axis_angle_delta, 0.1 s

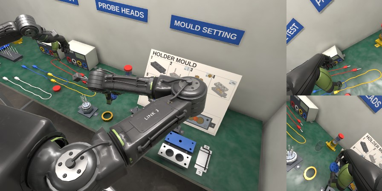R 427 -93 147, -1 0 -100, 100 -1 -1, 17, tips 17 25 106, 17 69 107, 6 45 64, -10 42 58, -22 41 52. L 560 241 217, -1 -1 -100, -100 0 1, 53, tips 15 -13 124, 21 -81 126, 4 -81 125, -12 -82 122, -28 -84 109. Camera -38 -373 738, 65 20 -73, 31 -95 2

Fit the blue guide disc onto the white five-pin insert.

right position: -0.4 5.3 0.1; rotation: 0.13 0.03 0.99 1.5; gripper: 0.2; thumb: 0.0 0.2 -0.1; index: 0.0 -0.4 -0.1; middle: 0.0 0.0 0.0; ring: 0.0 0.0 0.0; little: 0.1 -0.1 0.1
left position: 0.0 0.0 0.2; gripper: 5.4; thumb: 0.0 0.0 0.0; index: 0.0 0.0 0.0; middle: 0.0 0.0 0.0; ring: 0.0 -0.1 0.0; little: 0.0 0.0 0.0
